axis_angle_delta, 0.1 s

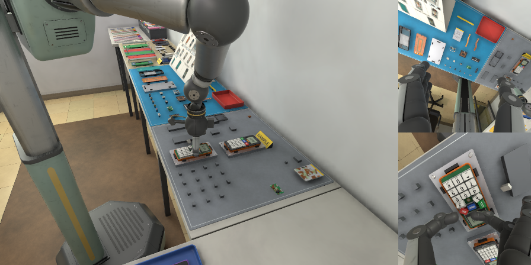R 311 -360 36, 2 1 -100, 68 73 2, 20, tips 0 -20 129, 23 102 129, 0 18 131, -23 98 133. L 595 52 429, 0 0 -100, 0 -100 0, 126, tips 0 76 145, 23 -74 147, 0 -74 147, -23 -74 147. Base. Camera -113 -866 557, 54 63 -56, 76 -65 0

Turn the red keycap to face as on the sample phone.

right position: 0.0 0.0 -0.3; rotation: 0.01 0.01 1.00 6.9; gripper: 2.0; thumb: 0.0 0.0 0.0; index: 0.0 0.0 0.0; middle: 0.0 0.0 0.0; ring: 0.0 0.5 -0.5
left position: 0.0 0.0 0.0; rotation: -0.92 -0.39 -0.02 0.1
base: 0.0 0.0 0.0
